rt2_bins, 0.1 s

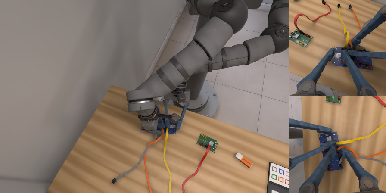R 563 -327 27, 6 24 -97, 98 -22 0, 14. L 547 -273 22, 66 -15 -74, -23 -97 0, 24. Camera 797 -342 725, -49 -6 -87, 4 100 -9

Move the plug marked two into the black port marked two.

0 128 126 128 128 128 128 215 128 128 129 127 128 128 184
